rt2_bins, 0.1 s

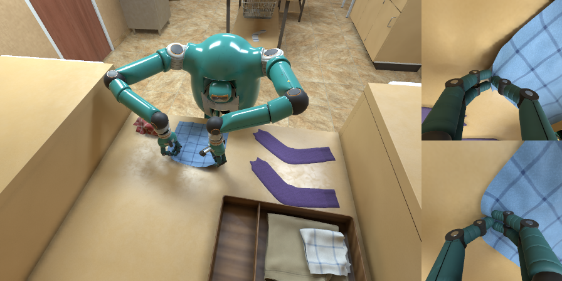R 431 -183 14, -4 4 -100, -71 71 6, 0, tips 0 -5 141, 12 7 144, -12 8 144. L 455 47 41, 0 1 -100, -71 -70 -1, 0, tips 0 7 143, 12 -8 145, -12 -9 145. Base. Camera 1015 179 878, -62 -17 -77, -21 98 -5

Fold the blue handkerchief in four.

0 132 129 134 126 125 130 255 128 128 128 128 128 128 128 128 128 131 126 127 128 125 128 255 128 128 128 128 128 128 128 128 128 128 128 128
